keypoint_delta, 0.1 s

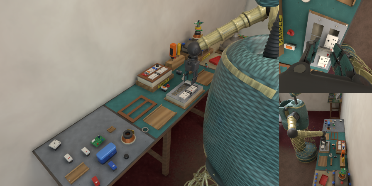R 306 809 1184, 0 100 1, 74 1 -67, 45. Camera 933, -3 61 79, 100 6 0

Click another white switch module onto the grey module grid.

R543505526509501493494501506
